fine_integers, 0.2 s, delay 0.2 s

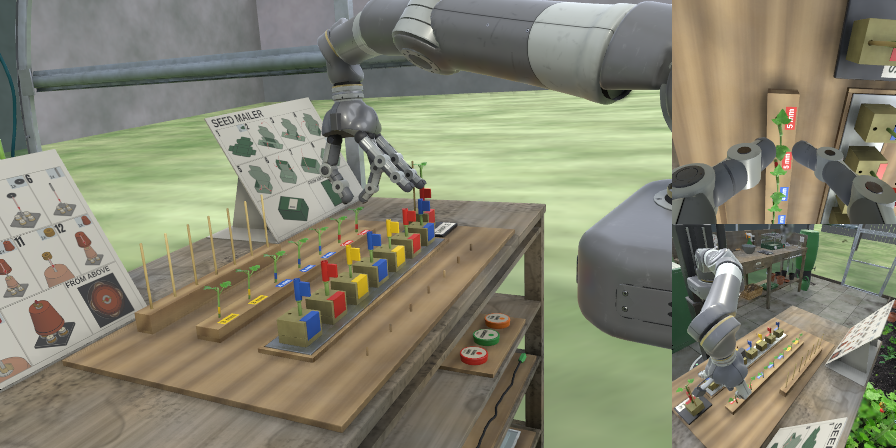R 734 -284 110, -9 12 -99, -98 -18 7, 14, tips 0 -20 176, 30 123 159, 0 17 178, -30 123 159. Camera -17 679 381, 62 -74 -26, -78 -62 -8
73421,-28353,11003,-23829,19845,2206,1385,0,-1966,17565,3034,12275,15880,0,1750,17810,-3034,12270,15885

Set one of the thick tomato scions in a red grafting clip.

73654,-28380,9112,-23769,19774,2204,1373,0,-1979,17561,3034,12526,15636,0,1699,17807,-3034,12524,15637
